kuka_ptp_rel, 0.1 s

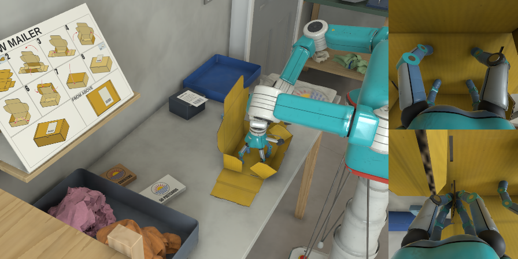R joints 78 34 -95 100 54 -66 49, 473 -93 847, 37 2 -93, 65 71 27, 2, tips 0 -7 124, 10 0 123, 0 8 123, -9 0 122. L joints 91 19 -112 83 96 -51 35, 431 46 814, 1 0 -100, -72 69 -1, 83, tips 0 50 123, 54 0 123, 0 -47 123, -48 0 122. Torso joints 483. Base. Camera 115 1286 1868, 33 -73 -59, -91 -42 1

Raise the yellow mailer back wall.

R: GRIP(0.0)
L: GRIP(87.7)
